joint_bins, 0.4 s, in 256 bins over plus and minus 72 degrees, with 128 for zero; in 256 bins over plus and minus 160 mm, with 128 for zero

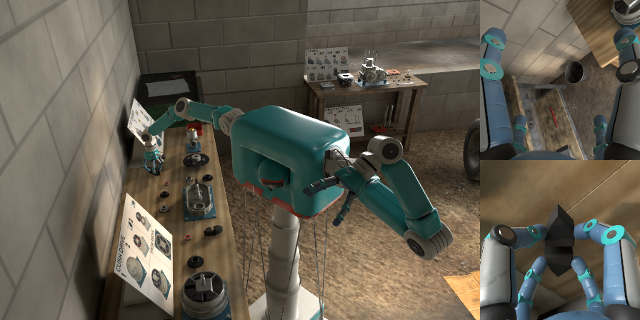R joints -5 89 -49 50 131 -50 -25, 146 -807 50, 2 -2 -100, 85 -53 3, 41, tips 0 -27 123, 27 0 122, 0 27 122, -29 0 123. L joints 24 76 45 133 -78 102 -71, 319 376 539, 73 -31 -61, -47 -87 -13, 126, tips 0 73 123, 73 0 123, 0 -73 123, -73 0 123. Torso joints 561. Base. Camera 991 792 1161, -58 -62 -52, -72 70 -3

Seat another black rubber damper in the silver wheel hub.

118 160 128 182 119 161 163 52 128 128 128 128 128 128 128 128 128 128 128 128 128 128 128 128 128 128 128 255 128 128 128 128 128 128 128 128 128 128 128 128 128 128 128 128
